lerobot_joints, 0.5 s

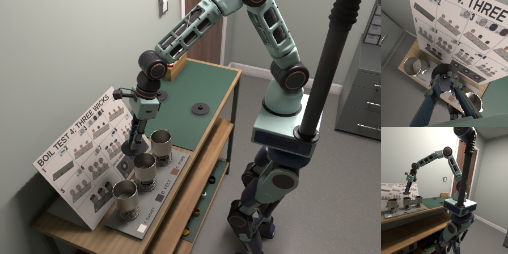R joints -34 26 14 99 -9 39 6, 440 408 218, 21 22 -95, 72 -70 -1, 21. Torso joints 416. Base. Camera -32 1083 1004, 28 -69 -67, -93 -38 0
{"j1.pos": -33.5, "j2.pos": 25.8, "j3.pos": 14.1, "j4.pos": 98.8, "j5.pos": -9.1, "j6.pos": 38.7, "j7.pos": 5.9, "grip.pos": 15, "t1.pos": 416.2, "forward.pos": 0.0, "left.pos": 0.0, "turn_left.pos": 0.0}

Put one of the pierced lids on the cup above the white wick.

{"j1.pos": -44.1, "j2.pos": 36.9, "j3.pos": 15.7, "j4.pos": 82.0, "j5.pos": -12.9, "j6.pos": 44.5, "j7.pos": 8.2, "grip.pos": 11, "t1.pos": 416.2, "forward.pos": 0.0, "left.pos": 0.0, "turn_left.pos": 0.0}
